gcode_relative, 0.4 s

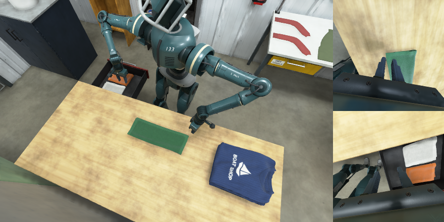R 280 -293 920, 6 3 -100, 33 -94 -1, 48. L 258 378 922, 17 0 -98, 98 0 17, 17. Base. Camera 652 517 1936, -34 -32 -88, -65 76 -3

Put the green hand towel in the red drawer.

T1 G91 G1 X28.5 Y71.5 Z6.6 A0.6 B-1.6 C0.0 S48.5
